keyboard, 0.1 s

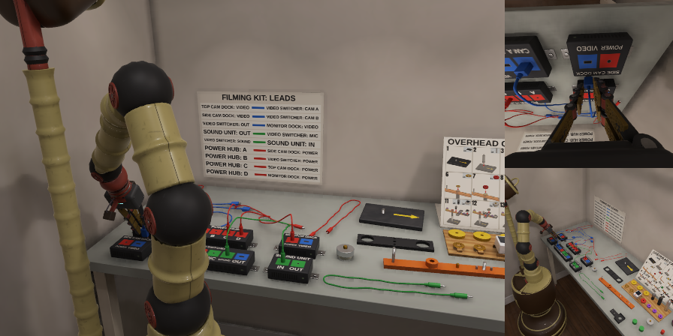R -359 592 1198, 13 87 48, -96 0 28, 19. Base. Camera 1489, -1 33 94, 100 4 0

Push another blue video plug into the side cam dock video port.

> a1 r4 s2 x9
